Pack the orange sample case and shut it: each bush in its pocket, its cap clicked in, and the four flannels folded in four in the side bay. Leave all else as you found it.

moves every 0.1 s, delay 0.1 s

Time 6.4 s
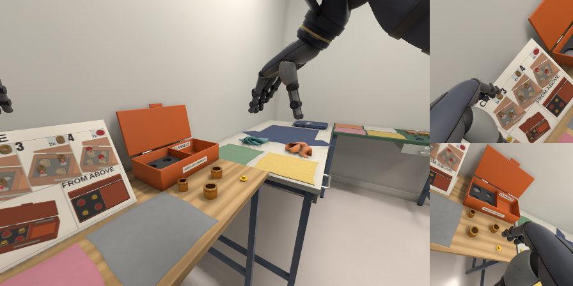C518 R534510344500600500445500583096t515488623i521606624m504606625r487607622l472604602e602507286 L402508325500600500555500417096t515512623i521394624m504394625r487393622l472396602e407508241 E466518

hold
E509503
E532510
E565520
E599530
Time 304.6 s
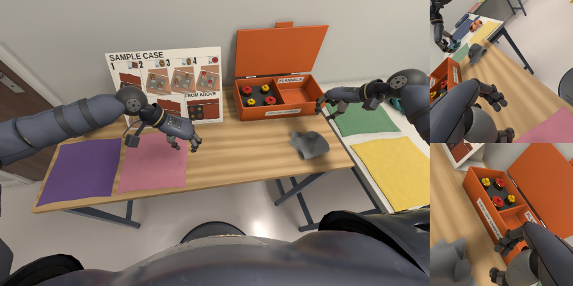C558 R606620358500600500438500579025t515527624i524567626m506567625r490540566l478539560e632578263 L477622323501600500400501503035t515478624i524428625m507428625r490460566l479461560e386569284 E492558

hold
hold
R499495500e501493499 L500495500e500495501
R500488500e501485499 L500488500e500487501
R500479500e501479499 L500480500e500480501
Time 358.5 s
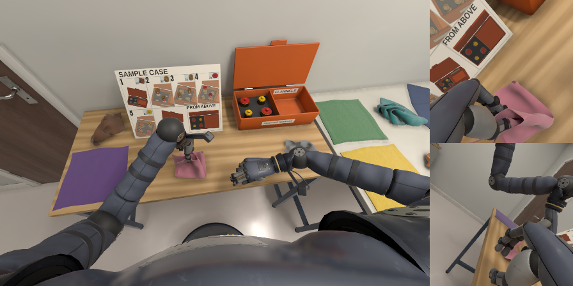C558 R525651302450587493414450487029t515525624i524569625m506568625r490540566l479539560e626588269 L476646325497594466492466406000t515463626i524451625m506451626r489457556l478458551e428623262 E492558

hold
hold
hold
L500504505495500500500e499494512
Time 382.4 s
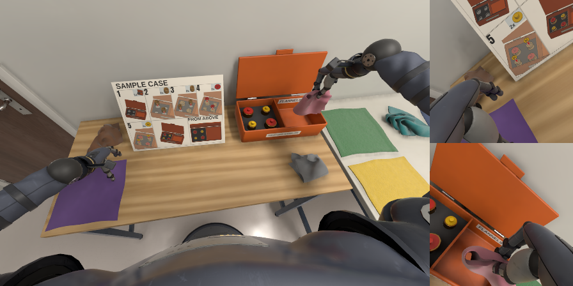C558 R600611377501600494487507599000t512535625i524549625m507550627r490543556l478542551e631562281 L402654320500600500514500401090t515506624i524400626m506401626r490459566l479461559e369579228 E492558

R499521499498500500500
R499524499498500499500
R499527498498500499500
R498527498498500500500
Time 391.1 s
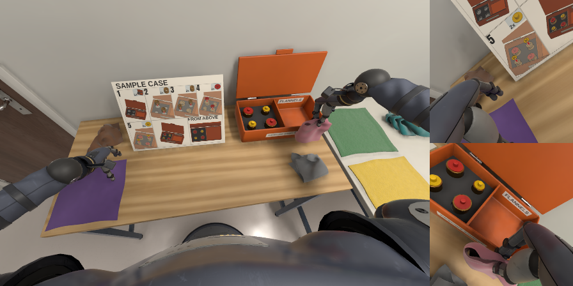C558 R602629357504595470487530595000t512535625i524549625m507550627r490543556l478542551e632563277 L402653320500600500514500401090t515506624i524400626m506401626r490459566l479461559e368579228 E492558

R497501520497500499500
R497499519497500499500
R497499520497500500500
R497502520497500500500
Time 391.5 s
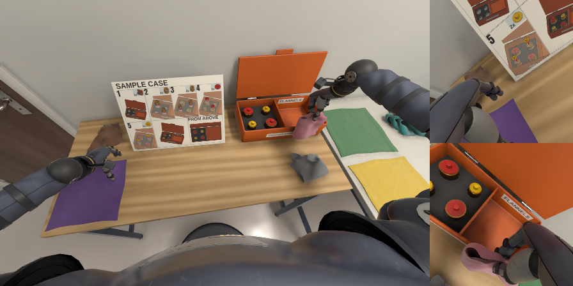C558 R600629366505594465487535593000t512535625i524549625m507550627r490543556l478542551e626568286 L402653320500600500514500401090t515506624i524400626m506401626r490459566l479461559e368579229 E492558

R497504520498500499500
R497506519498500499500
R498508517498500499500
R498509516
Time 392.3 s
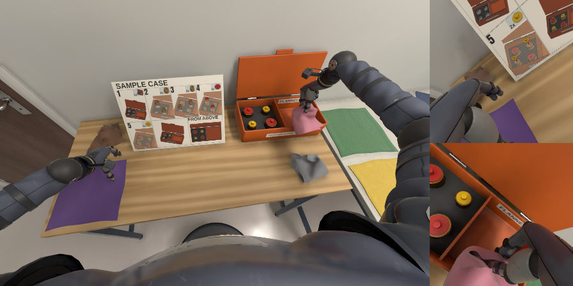C558 R598636381505591460488540591000t512535625i524549625m507550627r490543556l478542551e613574301 L402653320500600500514500401090t515506624i524400626m506401626r490459566l479461559e368579228 E492558

R499516510
R499515508502500500500
R499513507
R499507505501500500500
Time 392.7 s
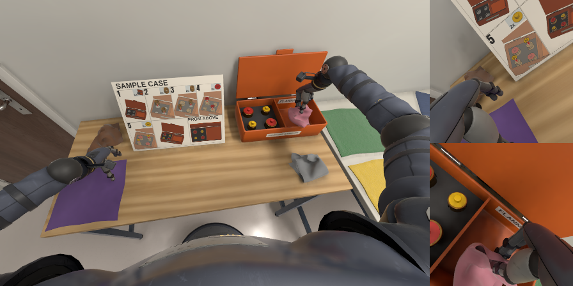C558 R598642385505592462488538591000t512535625i524549625m507550627r490543556l478542551e609577304 L402653320500600500514500401090t515506624i524400626m506401626r490459566l479461559e369579228 E492558

R500502502
hold
hold
hold
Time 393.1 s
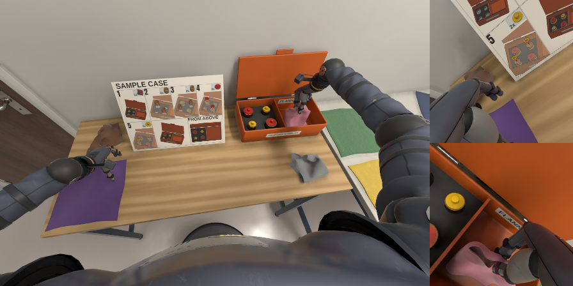C558 R598644386505593462488538592000t512535625i524549625m507550627r490543556l478542551e608577304 L402653320500600500514500401090t515506624i524400626m506401626r490459566l479461559e369579228 E492558

hold
hold
R499501505505500501500
R499502509510500501500
R499503511513500502500
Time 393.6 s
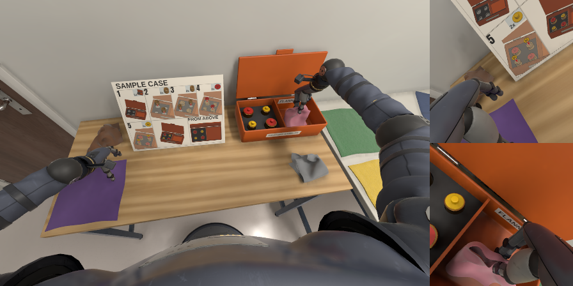C558 R598644387504594467487533593000t512535625i524549625m507550627r490543556l478542551e610578302 L402654320500600500514500401090t515506624i524400626m506401626r490459566l479461559e369579228 E492558

R498503512514500502500
R498505512515500502500
R498508511516500502500e508505489
R499510510516500502500
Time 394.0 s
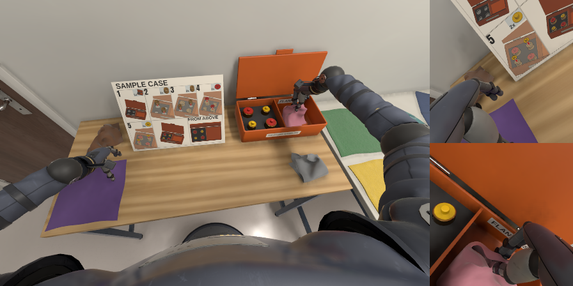C558 R597646393502599487486513598000t512535625i524549625m507550627r490543556l478542551e613580298 L402653320500600500514500401090t515506624i524400626m506401626r490459566l479461559e369579228 E492558

R499511508516500502500
R499513507516500503500
R500513506515500502500
R500514504514500502500
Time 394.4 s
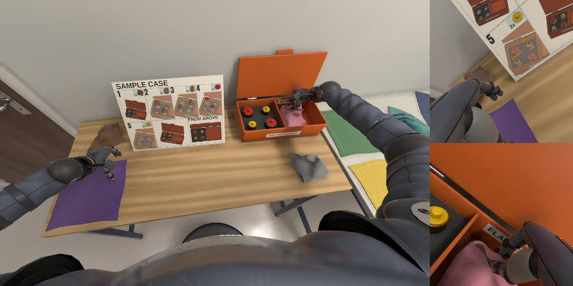C558 R596651398499599510486490599000t512535625i524549625m507550627r490543556l478542551e614585293 L402654320500600500514500401090t515506624i524400626m506401626r490459566l479461559e369579228 E492558

R499515503513500502500
R500515502511500502500
R499513502509500501500
R500508501506500501500
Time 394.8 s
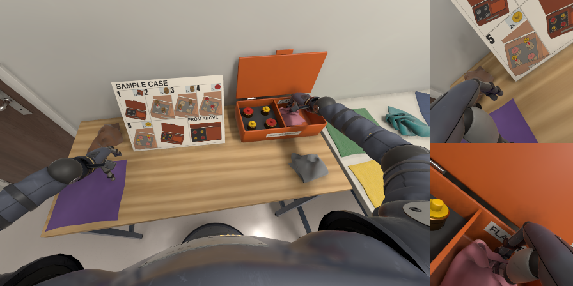C558 R596657399496596527487473595000t512535625i524549625m507550627r490543556l478542551e613590290 L402654320500600500514500401090t515506624i524400626m506401626r490459566l479461559e369579228 E492558

hold
hold
hold
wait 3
R500501499499500499500t507537483i495485493m497482489r499499501l500500501
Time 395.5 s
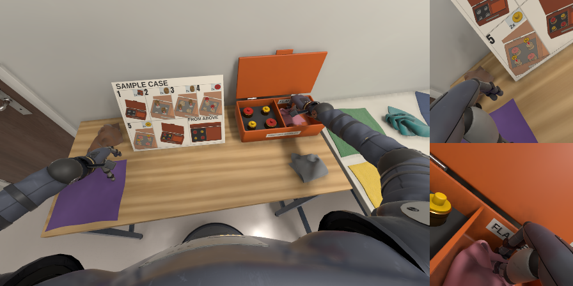C558 R596659400495595530487469594000t512535625i524549625m507550627r490543556l478542551e613590290 L402654320500600500514500401090t515506624i524400626m506401626r490459566l479461559e369579228 E492558

R500501498497500499500t505520491i498498498m499496494l501498502
R500502497496500500500t503499498i501513501m499512498r500499505l500499504
R500502497496500500500t503488499i501519501m499517498r500498506l501498505
R501502497496500499500t503485500i500519500m499518499l500499504
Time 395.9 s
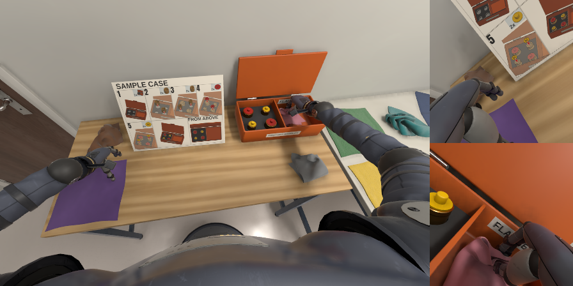C558 R596660398496597525487474596008t515535623i524559626m506558624r490542560l478540554e613590290 L402654320500600500514500401090t515506624i524400626m506401626r490459566l479461559e369579228 E492558

R501500497497500499500i500512499m500514500r500500502
R501499499497500500500t500496500i500504499m500513501r500500502l500500502
R500499500496500500500r500500502
R500498500496500500500i500499500m499509501l501500502
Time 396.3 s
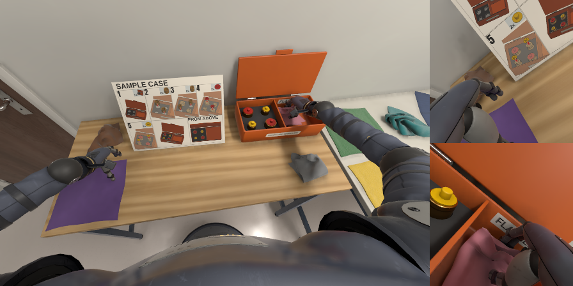C558 R596660397497598521486479597031t515524624i524570625m506569624r490541563l478539558e614589290 L402654320500600500514500401090t515506624i524400626m506401626r490459566l479461559e369579229 E492558

R500499500496501500500m499507501r500500502
Rt500505500i500498500m500501501r500499502
R500499502498500500500t501513498i499495499m500494499r500500499l500500499
Rt502521495i499491498m500489497r500500497l500500497
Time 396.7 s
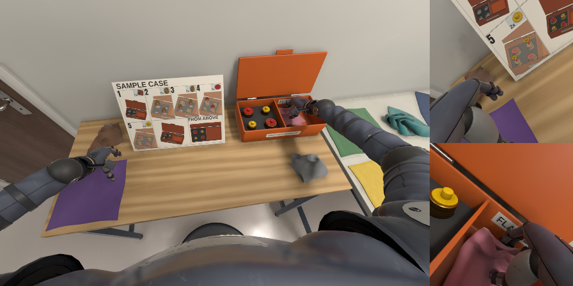C558 R597660396498598518487482597026t515529624i524568625m506570625r490540565l479539559e614588291 L402654320500600500514500401090t515506624i524400626m506401626r490459566l479461559e369579229 E492558

Rt502518495i499491498m500489497
Rt499489502i501504501m500503501r500500502l500500502
Rr500499503l501499503
Rt498482504i501508502r500500502
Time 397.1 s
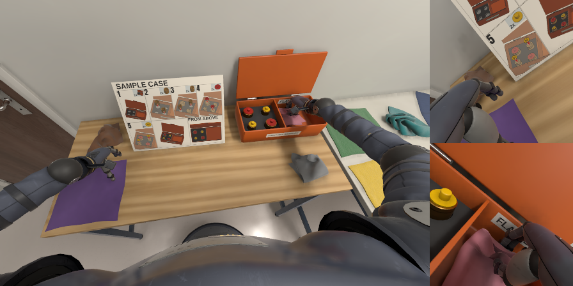C558 R596660396498599517486483598020t516531623i524566625m506566624r490540565l478539558e614588291 L402654320500600500514500401090t515506624i524400626m506401626r490459566l479461559e369579228 E492558

Rr500500501
R500497501t500498500m500502501r500500501
R500491501m500502501
R500485501499500500500m500503501
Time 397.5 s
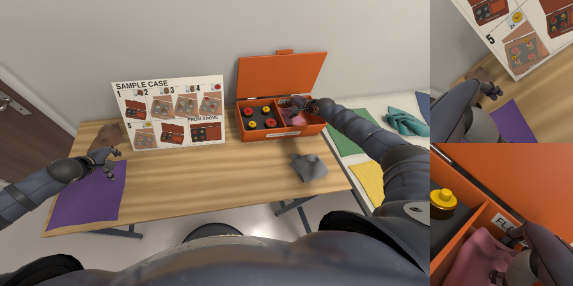C558 R596658396497599517487483598029t515524624i524569626m506568625r490540566l479538559e614588291 L402654320500600500514500401090t515506624i524400626m506401626r490459566l479461559e369579228 E492558

R500480501
R500477501499500499500
R500476501498500499500
R500477499497500500500m500499500
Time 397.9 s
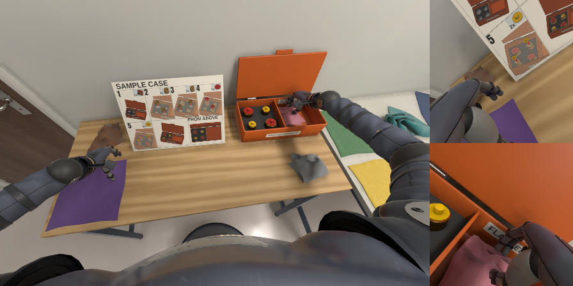C558 R596650396498599515486485598031t515525624i524569626m506571626r490540566l479538559e617584290 L402654320500600500514500401090t515506624i524400626m506401626r490459566l479461559e369579228 E492558

R500476496497500500500
R500474493496500500500
R501470490495500499500
R500468487494500499500
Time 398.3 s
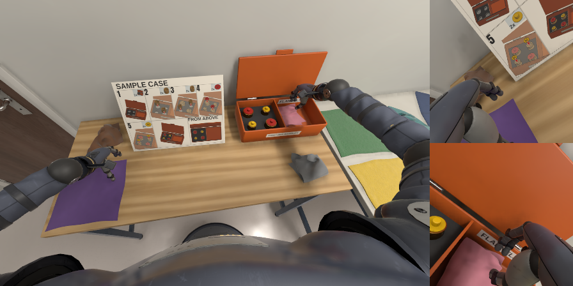C558 R596639393499600509487491599030t515525624i524570626m506570626r490540566l479538559e621579289 L402654320500600500514500401090t515506624i524400626m506401626r490459566l479461559e369579228 E492558

R500469487493500499500
R500472489494500500500e508483498
R500479491495500500500
R500486494
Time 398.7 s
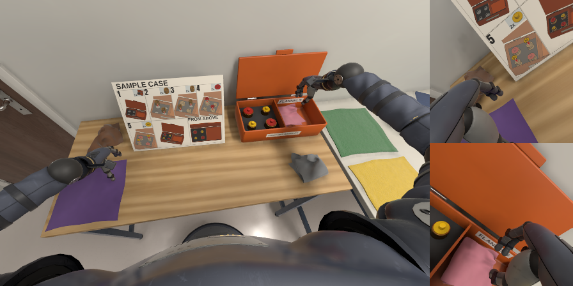C558 R597627388500600501487499599030t515525624i524570626m506570626r490540566l479538559e624572288 L402654320500600500514500401090t515506624i524400626m506401626r490459566l479461559e369579228 E492558

R500493497
hold
hold
hold
B493500500
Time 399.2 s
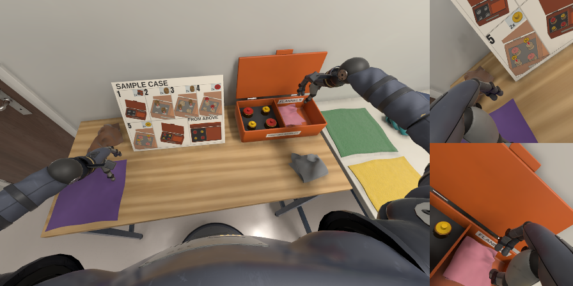C558 R597625387500600500487500599030t515525624i524570626m506570626r490540566l479538559e625571287 L402654320500600500514500401090t515506624i524400626m506401626r490459566l479461559e369579228 E492558

B479500500
B465500500
B460500500
B466500500
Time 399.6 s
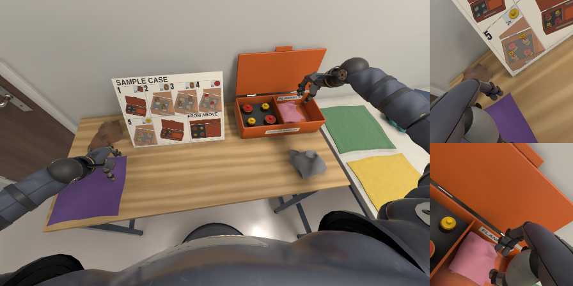C558 R597626387500600500487500599030t515525624i524570626m506570626r490540566l479538559e625571284 L402654320500600499514499401090t515506624i524400626m506401626r490459566l479461559e369579225 E492558

B480500500
hold
hold
hold
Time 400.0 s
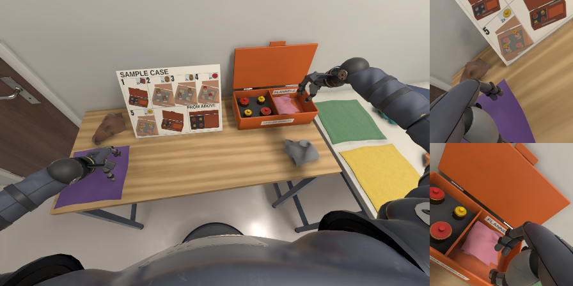C558 R597625388500600501487499599030t515525624i524570626m506570626r490540566l479538559e625571288 L402654320500600500514500401090t515506624i524400626m506401626r490459566l479461559e369579229 E492558

hold
R501496495500500500500
hold
hold
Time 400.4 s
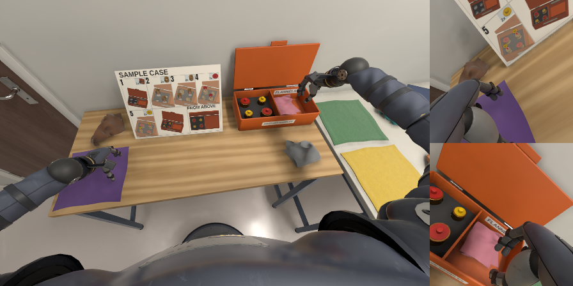C558 R597625388500600500487500599030t515525624i524570626m506570626r490540566l479538559e624571288 L402654321500600500514500401090t515506624i524400626m506401626r490459566l479461559e368579229 E492558

hold
hold
hold
R496499493500498500500t500497501i500503500m500503500 L500502498
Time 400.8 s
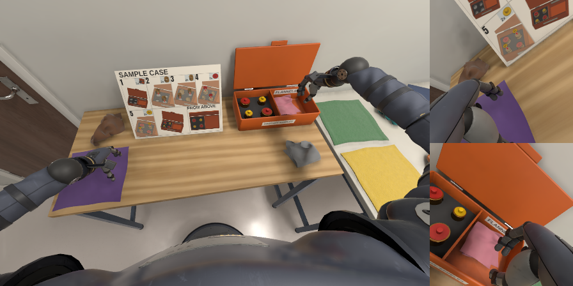C558 R597625387500600500487500599030t515525624i524570626m506570626r490540566l479538559e625571287 L402654320500600500514500401090t515506624i524400626m506401626r490459566l479461559e369579228 E492558

R492501489500496500500 L500506499
R489502487500494500500t500497500 L501509500
R488502486500494500500 L501509500
R487501485500494500500 L501509499
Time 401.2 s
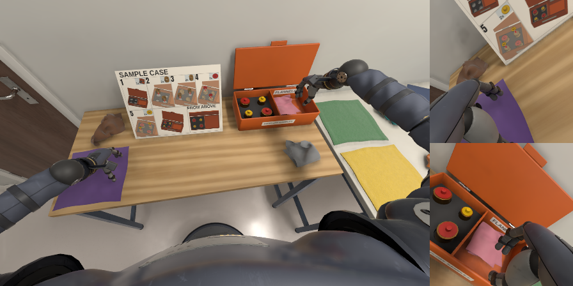C558 R593626383500600500480500598036t515522625i524572626m506572626r490540566l479538559e627570284 L402656320500600500514500401090t515506624i524400626m506401626r490459566l479461559e369581228 E492558

R487502484500494500500 L501509498
R488502483500493500500 L500509499
R487502484500493500500 L500509499
R487502485500494500500 L501509499
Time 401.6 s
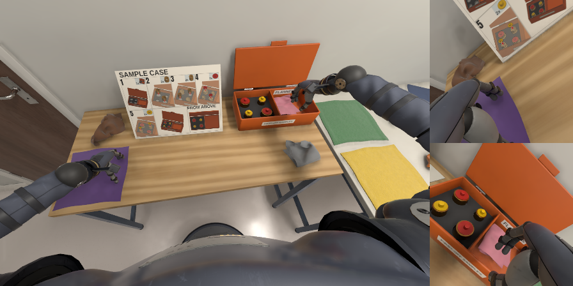C558 R588626376500600500471500596036t515521624i524572626m506573626r490540566l479538559e629569281 L402660320500600500514500401090t515506624i524400626m506401626r490459566l479461559e370583228 E492558

R487502485500494501500 L501509499
R489501486500494501500 L501508499
R491501488500495500500 L500507499
R494500493 L500504500
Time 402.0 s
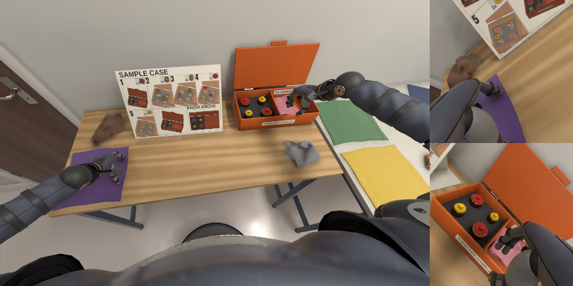C558 R583627370500600501463499593036t515521624i524572626m506573626r490540566l479538559e630568278 L402664319500600500514500401090t515506624i524400626m506401626r490459566l479461559e372585228 E492558

R498500498 L500502500
R500500500 Lm500499500
hold
R499500499500499500500 L501501500
R493501495500497500500 L505501500
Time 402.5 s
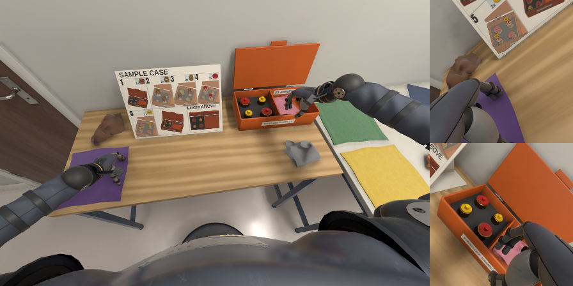C558 R582627369500600501462499592036t515521624i524572626m506573626r490540566l479538559e630568278 L402664319500600500514500401090t515506624i524400626m506401625r490459566l479461559e372586228 E492558

R487502489500494500500 L510501501500500500500
R482503483500491500500 L516501502m500499500
R479503479500489500500 L519501502
R477504478499489500500 L521501503
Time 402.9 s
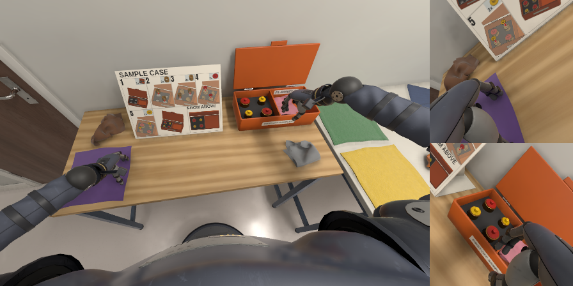C558 R576628364500600501453499588036t515521624i524572626m506573626r490540566l479538559e631567276 L407664320500600501514501401091t514506624i524400626m506400625r490459566l479461559e374589229 E492558

R476504478499489500500 L521501503
R476504478500489500500 L521501503
R477504478500489500500 L521501503t501500500
R477504478500488500500 L521501502
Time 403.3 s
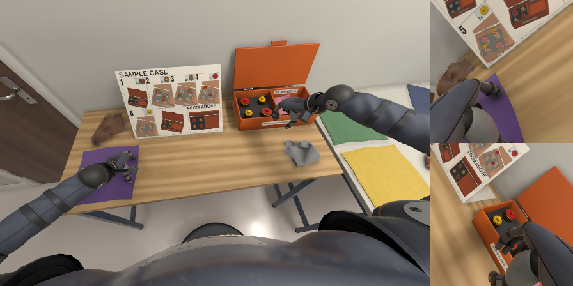C558 R566630354500600501439500579036t515521624i524572626m506573626r490540566l479538559e632567275 L416664321500600501514501401091t514506624i524400626m506400625r490459566l479461559e377595231 E492558

R476504478500488500500 L521501502
R476504479500489501500 L520501502t502500500
R477504479499489501500 L520501503
R480503481499490500500 L518501502m501500500
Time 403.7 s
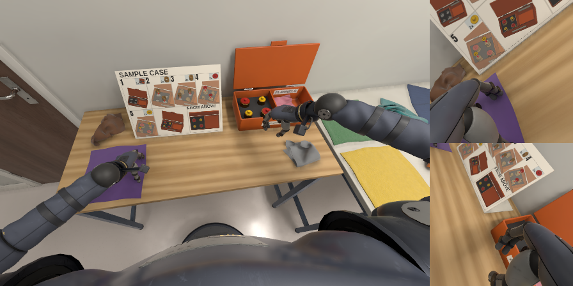C558 R556631345500600501426499568036t515521624i524572626m506573626r490540566l479538559e631569276 L424664322500600501514501401091t515506624i524400626m506400625r490459566l479461559e381601233 E492558

R484502485500493500500 L514501502
R491501492500496500500 L508501501
hold
hold
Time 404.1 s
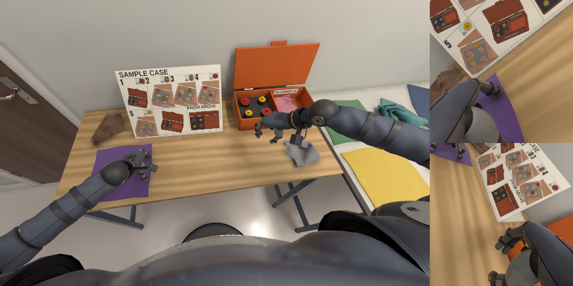C558 R550632340500600500420500560036t515521624i524572626m506573626r490540566l479538559e631570276 L429664323500600501514501401091t515506624i524400626m507400625r490459566l479461559e384603235 E492558

hold
R496501496500498500500 L508501500e502502505
R492502491500495500500 L517501501t500499500
R487503487500493500500 L525501502
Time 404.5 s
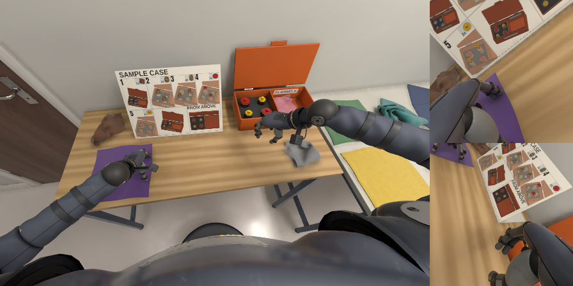C558 R549632338500600500419500559036t515521624i524572626m506573626r490540566l479538559e631570276 L431664323500600501514501401091t515506624i524400626m507400625r490459566l479461559e385604236 E492558

R485504485500492500500 L530501502
R484504483500491500500 L532501502
R484504482500490500500 L533501502t500501500m500501501
R483504482500490500500e496504505 L534501502
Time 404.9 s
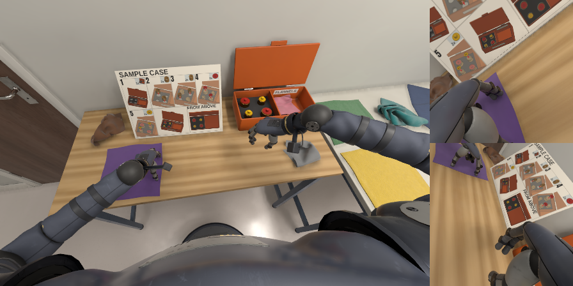C558 R543634332500600501413500548036t515521624i524572626m506573626r490540566l479538559e629573277 L443664324500600501514501401090t515505624i524400626m507400625r490459566l479461559e393612240 E492558

R482504482500490500500e495505506 L534501502
R482504482500490500500 L534501502m500501500
R483504482500490500500 L533501502
R484504483499491500500 L533501502
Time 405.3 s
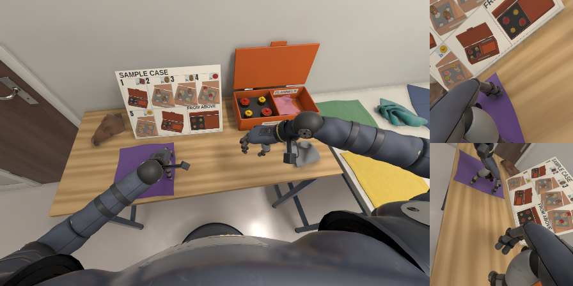C558 R535636324500600501406500535036t515521624i524572626m506573626r490540566l479538559e627576280 L457665325500600501514501401091t515506624i524400626m506401626r490459566l479461559e403618244 E492558

R484503484499491500500 L532501502
R486503486500492501500 L527501502t501499500e519508512
R490502489500494500500 L520501502
R494501493500497500500 L511501501
